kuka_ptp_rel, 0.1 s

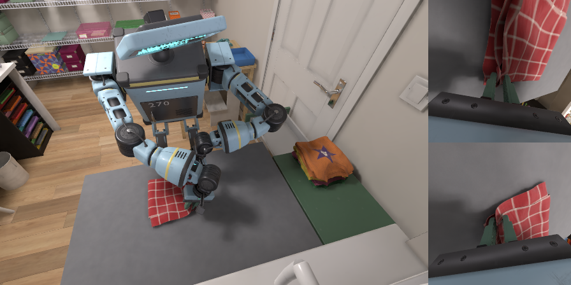R joints 107 -13 -100 47 -104 100 62, 541 16 786, -3 -41 -91, 0 -91 41, 16. L joints 101 34 -98 121 65 -55 91, 387 13 786, 5 -47 -88, -1 -88 47, 16. Torso joints 383. Base. Camera 920 32 1553, -67 15 -73, 22 98 0

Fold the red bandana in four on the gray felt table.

R: PTP_REL {A1 0.04, A2 -0.28, A3 -0.01, A4 -0.36, A5 0.02, A6 0.05, A7 -0.10}
L: PTP_REL {A1 -0.10, A2 0.22, A3 0.03, A4 0.15, A5 -0.08, A6 0.03, A7 -0.07}
